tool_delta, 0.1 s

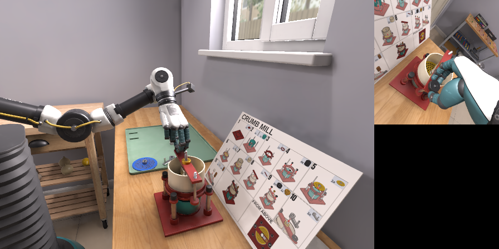R -25 299 583, -1 100 0, 45 0 -89, 24, tips 15 27 124, 24 66 125, 6 66 125, -10 43 56, -22 42 51. Base. Camera 490, 0 36 93, 100 -1 0

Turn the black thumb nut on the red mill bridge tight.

R500501500500500454505t500498500i500503500m500503500r500500500l501499501 B500500500
